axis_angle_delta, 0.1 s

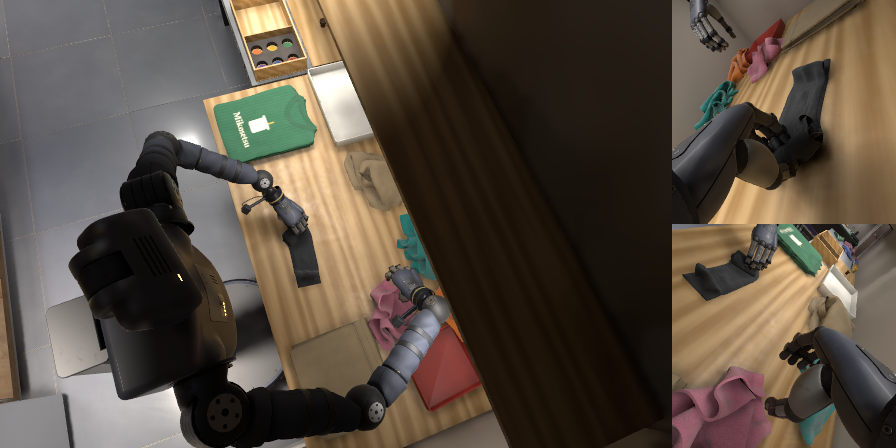R 590 -110 913, 0 0 -100, -9 100 0, 55, tips 15 12 124, 21 81 125, 4 82 125, -12 82 122, -28 84 109. L 370 228 782, 9 -19 -98, -44 87 -21, 23, tips 15 -30 124, 21 -67 125, 4 -68 125, -12 -64 122, -28 -66 109. Base. Camera 258 -191 2136, 18 27 -95, 92 -38 7

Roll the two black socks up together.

right position: 0.0 0.0 0.0; gripper: 5.5; thumb: 0.0 0.0 0.0; index: 0.0 0.0 0.0; middle: 0.0 0.0 0.0; ring: 0.0 0.0 0.0; little: 0.0 0.0 0.0
left position: -0.1 0.1 -0.2; rotation: 0.68 0.73 -0.06 0.3; gripper: 2.3; thumb: 0.0 0.2 0.0; index: 0.0 0.2 0.0; middle: 0.0 0.2 0.0; ring: 0.0 0.2 0.0; little: 0.1 0.1 0.0
base: 0.0 0.0 0.0
